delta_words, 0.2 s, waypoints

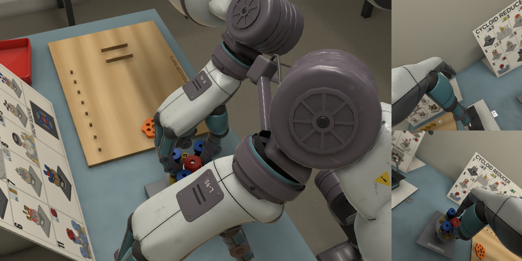R -5 613 532, -2 100 0, -93 -2 -37, 19, tips 22 30 153, 23 85 155, 9 54 93. L -11 491 268, 0 100 0, 93 0 37, 119, tips 22 14 152, 30 -130 154, 6 -130 154. Camera 1538, 1 72 70, 100 -1 0

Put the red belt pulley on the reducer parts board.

R down 6 close 1t500500500i500500500m500500500 L right 0
